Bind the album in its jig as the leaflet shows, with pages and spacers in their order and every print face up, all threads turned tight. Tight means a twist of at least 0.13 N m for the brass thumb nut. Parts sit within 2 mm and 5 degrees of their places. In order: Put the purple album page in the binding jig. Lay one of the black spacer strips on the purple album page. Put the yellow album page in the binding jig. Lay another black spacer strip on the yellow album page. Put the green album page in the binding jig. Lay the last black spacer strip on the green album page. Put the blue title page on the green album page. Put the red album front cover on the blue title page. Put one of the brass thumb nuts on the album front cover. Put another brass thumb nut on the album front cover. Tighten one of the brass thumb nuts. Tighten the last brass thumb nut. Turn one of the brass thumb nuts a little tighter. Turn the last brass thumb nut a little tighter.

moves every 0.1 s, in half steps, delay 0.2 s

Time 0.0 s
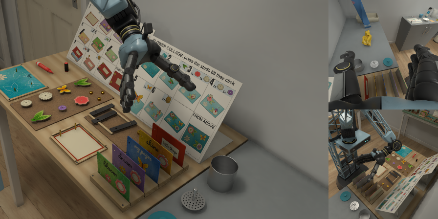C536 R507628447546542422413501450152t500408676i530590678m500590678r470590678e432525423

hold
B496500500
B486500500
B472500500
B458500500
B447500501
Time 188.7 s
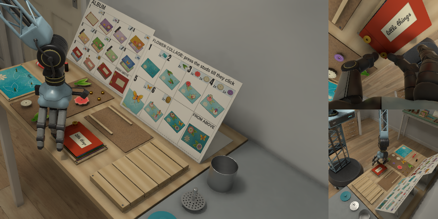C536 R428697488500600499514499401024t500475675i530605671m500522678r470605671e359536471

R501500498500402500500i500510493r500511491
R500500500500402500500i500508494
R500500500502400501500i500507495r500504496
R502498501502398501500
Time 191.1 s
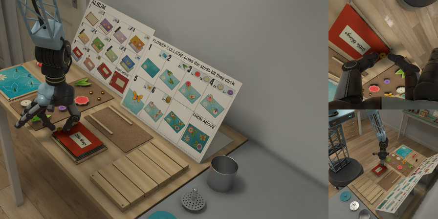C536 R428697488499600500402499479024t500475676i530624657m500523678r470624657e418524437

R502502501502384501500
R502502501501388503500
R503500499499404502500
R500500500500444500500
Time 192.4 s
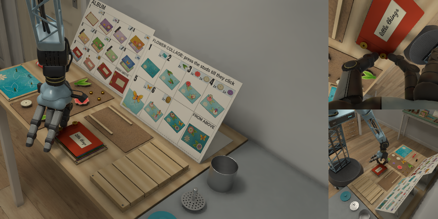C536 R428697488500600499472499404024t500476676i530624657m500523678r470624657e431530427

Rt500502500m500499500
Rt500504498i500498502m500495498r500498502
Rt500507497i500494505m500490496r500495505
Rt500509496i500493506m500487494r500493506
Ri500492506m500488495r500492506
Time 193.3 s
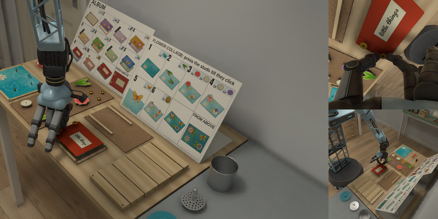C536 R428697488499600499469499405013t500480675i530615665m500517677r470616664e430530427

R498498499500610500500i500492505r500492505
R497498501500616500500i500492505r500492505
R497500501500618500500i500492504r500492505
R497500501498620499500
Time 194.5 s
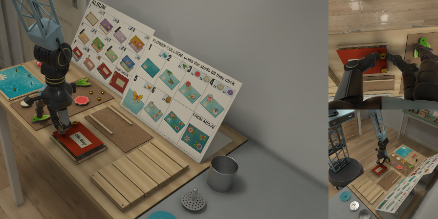C536 R428697488499600502457498590013t500480676i530594676m500516677r470598675e403522447

R499500502500618500500
R500500500500618500500
R500500500500618500500
R498500499498618499500
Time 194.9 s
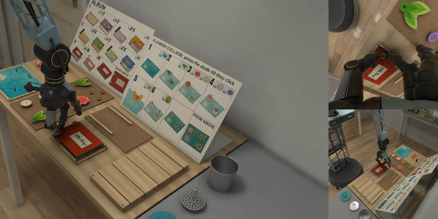C536 R428697488500600502540498592012t500480676i530594676m500516677r470598675e393522454

R498502499498618499500
R498502499500616500500e437520536
R498502499500612500500t500509497m500487495r500499500
R498500499499610502500
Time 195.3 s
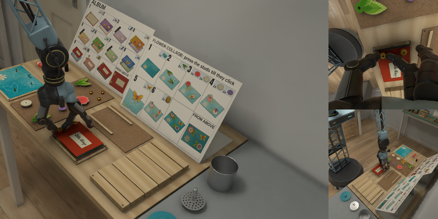C536 R429697488501600500595499532012t500481675i530594676m500517677r470598675e381525460

R498502499497608501500
R499502497498604499500r500498501
R496502499498600499500
R497502497498596499500
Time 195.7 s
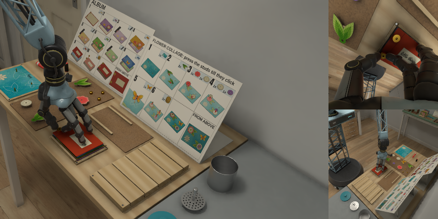C536 R429697488501600500593499464012t500482675i530594676m500517677r470597676e373528465

R496502499499596502500e453530522
R496502499500596500500t500506498m500488496
R496504499498594499500t500502499i500504499m500493498r500504498
R496504499497594501500i500509496r500508495
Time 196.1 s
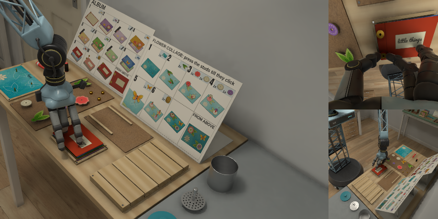C536 R429697488500600499548499412011t500483675i530594676m500517678r470595676e363533470

R496504499497594501500i500511495r500511494
R496502499499592502500i500509495r500509495e468526513
R496504499500590500500i500506496r500507496e459536516
R496504499497590501500i500504497r500504497e459540516
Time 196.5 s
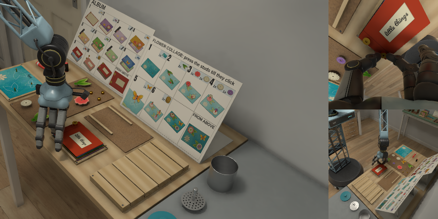C536 R429697488500600499475499403012t500482675i530604672m500518678r470603672e354540473

R496504499497590501500i500503498r500503498e441560520
R499504497497566501500r500502499e446558518
R497504497500530500500
R499504496500506500500
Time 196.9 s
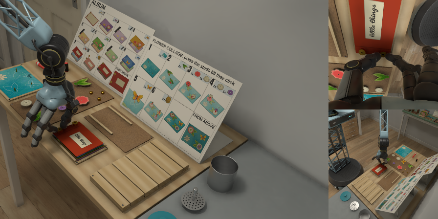C536 R428697488499600500423499437011t500482675i530609669m500515677r470609669e343550477

hold
hold
R499504496497494501500m500498499
R500504494499488502500t500501500m500499500
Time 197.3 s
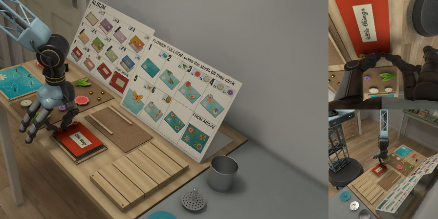C536 R428696488499600500418499442010t500481675i530609668m500514677r470610668e343550477

R499504496500474500500t500499500m500501500e502502501
R499504496500456500500
R500504494498434499500t500498500m500501500e549456487
R502502494500416500500m500502500e578428475
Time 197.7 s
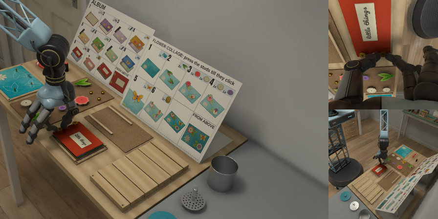C536 R428697488499600500426499433011t500481675i530609668m500515677r470610668e343550477

R503498497502408501500t500496500m500504500
R501498498500408500500t500496500m500504500
R497498501500408500500t500496500m500503500
R500500500500408500500t500498500i500505497m500502500r500505497
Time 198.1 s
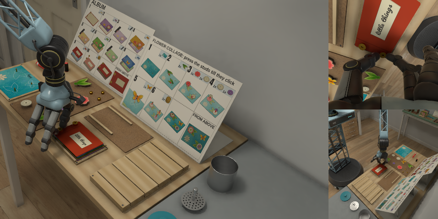C536 R428697487500600500474499403017t500478675i530609668m500518677r470610668e355539473

R505500497500406500500i500510493m500502500r500510493
R502500501500406500500i500511492r500511492e534478486
R500500500502404501500i500510493m500502501r500509493
R500498500502402501500i500506495r500506495
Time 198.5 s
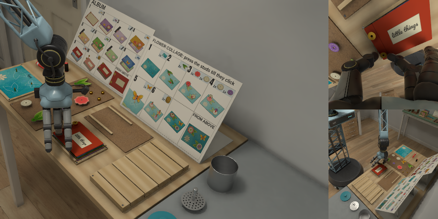C536 R428697488500600499531499405023t500475676i530614666m500521677r470614666e360535471

R503498499502400501500i500503497r500504497e543474478
R500498500500398500500i500501499
R497500501500396500500r500501499
R500500500500394500500i500503497r500501499
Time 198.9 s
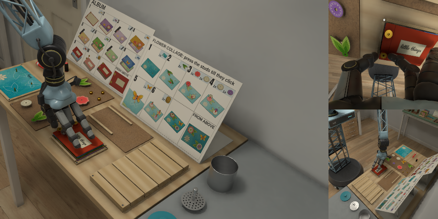C536 R428697488501600500589499455025t500475676i530620661m500523678r470624658e371529466

R503500499502390501500i500504496
R500498500502386501500i500504496
R500498500502384501500
R500498500500382500500
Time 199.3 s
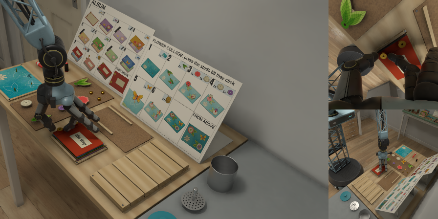C536 R428697488501600500596498529025t500475676i530620661m500523678r470623659e383525460

R500500500500382500500
R500500500500382500500
R500500500499382502500
R501500498499382502500e550498470
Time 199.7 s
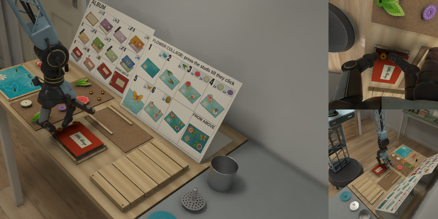C536 R428697488501600501542498591025t500475676i530621660m500523678r470623659e394522453

R500500500502382501500
R501498498502382501500
R501498498502382501500
R501500498500382500500e543504472
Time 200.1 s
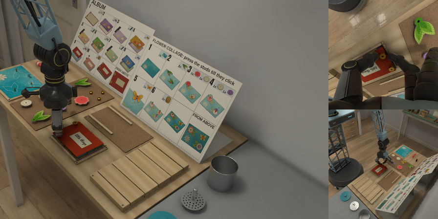C536 R428697488500600501460499592025t500475676i530621660m500523678r470623659e404522447

R500500500500382500500
R500500500500382500500
R503500499499384502500
R501500496499384502500i500505496e545512466
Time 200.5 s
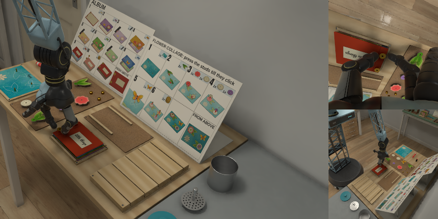C536 R428697488499600500405499531025t500475676i530621660m500523678r470623659e413523441

R501500498500382500500
R499502497502382501500
R500502500502382501500i500501499
R503502499500386500500
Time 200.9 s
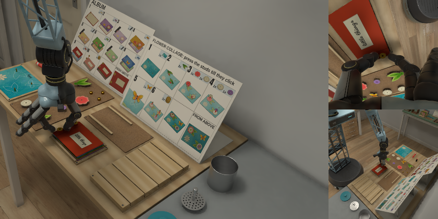C536 R428697488499600499413499450025t500475676i530625657m500523678r470623659e422525434

R502500501500404500500
R500500500500446500500
hold
hold
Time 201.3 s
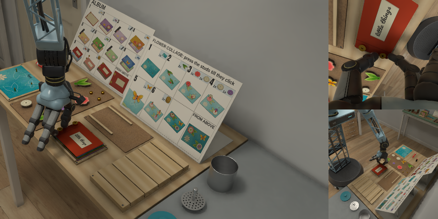C536 R428697488500600499469499405025t500475676i530625656m500523678r470623659e429529428

hold
R500498500500500500500
Rm500499500
R500500500t500504500m500495500
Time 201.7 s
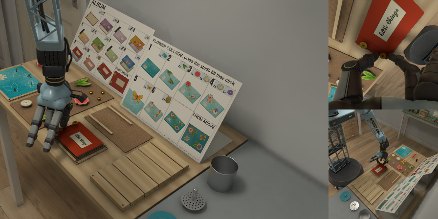C536 R428697488500600499471499404025t500475676i530625656m500523678r470623659e429529428

hold
Rt500504500m500495500
Rt500504500m500497500
Rt500502500i500498501m500496499r500501499
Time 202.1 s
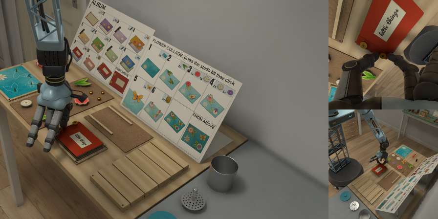C536 R428697488500600499472499404018t500478676i530625656m500519678r470623659e429529428

Rt500505499i500495504m500491497r500499501
Rt500508497i500493506m500486494r500494505
R500500500500502500500i500492506r500491507
R500500500500516500500t500509497i500492506m500487495r500491507
R500500500500536500500t500509497i500492506r500492506
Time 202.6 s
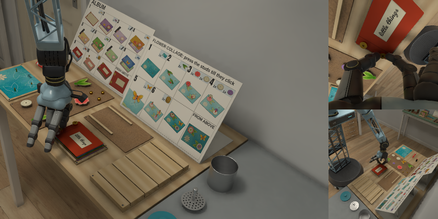C536 R428697488500600499471499404011t500480675i530619662m500515677r470618663e429529428

R497500501500566500500i500492505r500492505
R497500501500594500500i500492505m500487495r500493505
R497500501500612500500i500492505r500494504e456482536
R497500501500618500500i500492505r500494503
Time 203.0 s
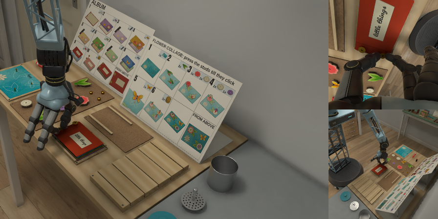C536 R428697488499600499434499425011t500481675i530609669m500515677r470608670e425527431

R497500501500618500500t500508497i500492505m500488496r500499501
R497500501500618500500t500506498i500491504m500491497r500499500
R497500501499618502500t500504499i500496502m500495499e453490535
R497500501497620501500i500503498r500506496
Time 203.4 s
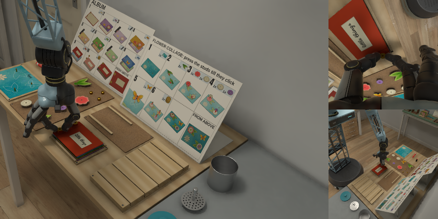C536 R428697488499600501400499498011t500481675i530600674m500515677r470606671e416523438

R499500502498620499500i500508496r500511492
R499502502498618499500
R497502501500618500500
R497502501500620500500t500504498i500499500m500496498r500505497
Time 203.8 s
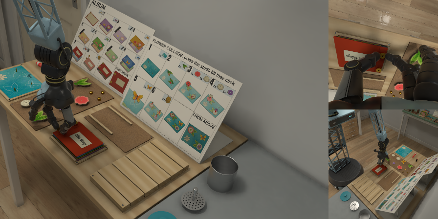C536 R428697488499600501433498574012t500480676i530604672m500515678r470608670e406522445

R498500499498620499500i500499501m500497499
R497500501497618501500t500503499i500501500r500505496
R499502502498618499500t500504498m500495498r500503498
R500502500500618500500i500500499m500494498r500500499
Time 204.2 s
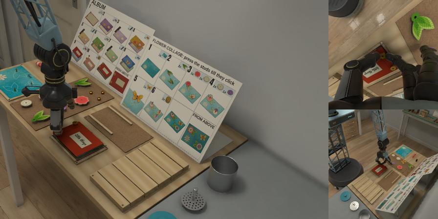C536 R428697488500600501511499599012t500480675i530604672m500515678r470612668e397522451

R498502499500618500500i500499500r500498501e442510536
R498502499497618501500t500504499i500500499r500499501
R498502499497618501500i500503499r500496502
R498502499498616499500i500504498r500498501
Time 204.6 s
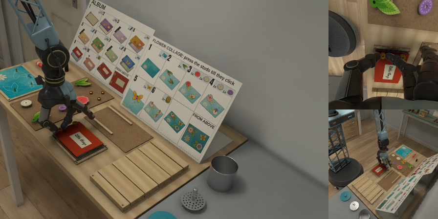C536 R429697488501600501582499558011t500481675i530604671m500515678r470611667e386524458

R497502497498612499500r500501499
R497502497498606499500r500500499
R497504497498602499500m500493497r500499500
R497504497497600501500r500497502
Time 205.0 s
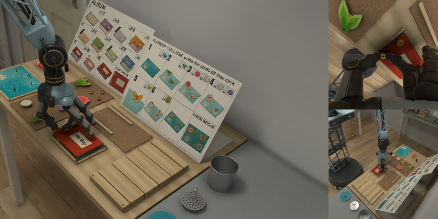C536 R429697488501600500598499482011t500482675i530608669m500516678r470610668e374528464

R495504496499600502500i500499501
R494504498499598502500i500498501m500492497r500498502e450530524
R494502498498596499500i500499501r500498501
R492504497497594501500t500501500r500499500
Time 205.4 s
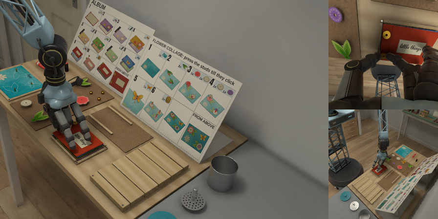C536 R429697488500600500562500422011t500482675i530607670m500517678r470608670e365532469

R492502497497594501500i500502499r500501499
R496504499497594501500m500491497r500503498
R496504501497594501500
R496504501497592501500i500501499e459536516
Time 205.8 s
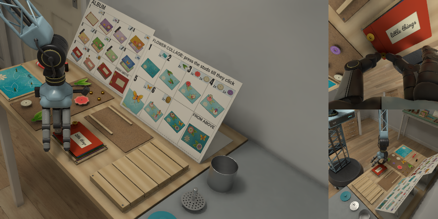C536 R429697488500600499500499400010t500482675i530608670m500516678r470607669e357538472

R496504501500590500500e455538517
R496504501498590499500m500493498r500499501
R496504501497588501500t500502499i500499501e453546516
R500504500499566502500i500498501m500495498r500498501e460546514
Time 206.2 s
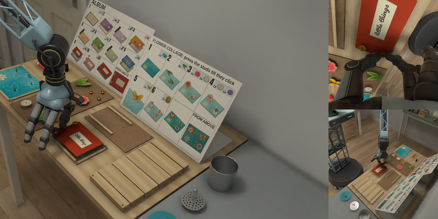C536 R428696488499600499439499420009t500482675i530609669m500515677r470609669e349544475

R498506499500532500500i500497502r500498501
Rt500503499i500497502m500496499r500497502
Ri500497501
Ri500499501
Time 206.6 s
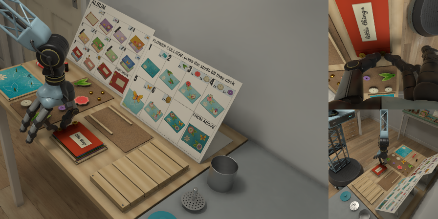C536 R428697489499600500418499443007t500482675i530607670m500513676r470607670e343550477

Rt500502500m500497500r500499500
R500504494499494502500t500501500i500502499m500499500r500501499
R500504494499486502500t500499500m500501500
R499504496498472499500
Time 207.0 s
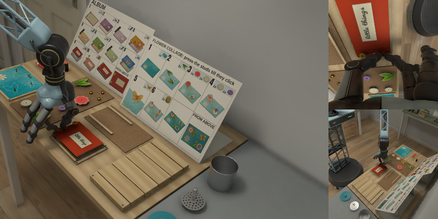C536 R428696489499600500419499442007t500483675i530606671m500513677r470605671e343549477

R499504496498454499500t500498500m500502500
R500504494500430500500e558452483
R504502495500414500500t500496500m500504500e582432474
R505500497502406501500t500495500m500505500
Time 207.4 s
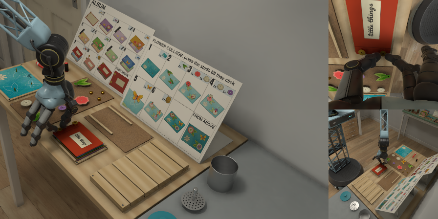C536 R427697488499600499434499425010t500481675i530606671m500514677r470606670e344548477

R501500498500406500500t500495500m500504500
R497498501500406500500t500498500m500503500
R500498500500406500500t500501500m500501500e532476485
R503498499502404501500t500501500i500504498m500501500r500505497
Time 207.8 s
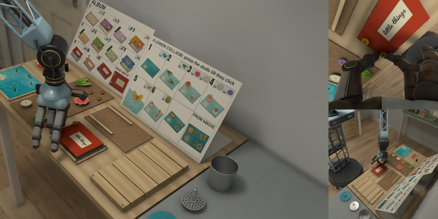C536 R428697488500600499501499400020t500476675i530606670m500520677r470606670e359536471

R501500498502402501500
R500498500502402501500t500499501i500510493m500501501r500511493e540476482
R501500498500400500500i500509494m500501501r500509494
R500500500500398500500
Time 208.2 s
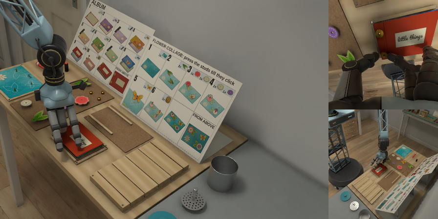C536 R428697488501600500564499424021t500477675i530611668m500521677r470611667e367531468

R499500502500396500500t500499500i500506495m500501500r500505496
R500500500502394501500i500504496r500505496
R500498500502392501500
R502498501502390501500i500503497r500503497
